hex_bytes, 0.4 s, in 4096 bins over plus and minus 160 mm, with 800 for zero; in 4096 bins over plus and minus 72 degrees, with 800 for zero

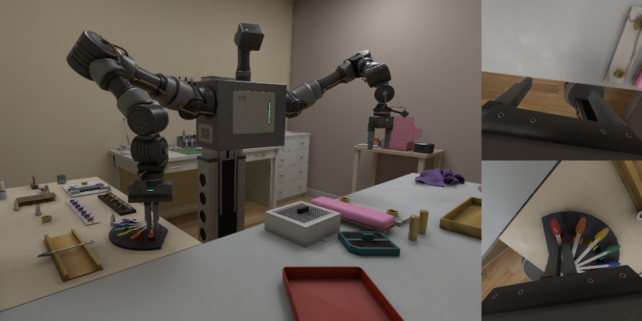R -234 324 771, -1 100 1, -98 0 -19, 6. L 571 154 1230, 0 100 0, -82 0 -58, 110. Base. Camera 365, 0 18 98, 100 -2 0

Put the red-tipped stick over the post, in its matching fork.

80180D802800800800FF4800800800800800800000800800800
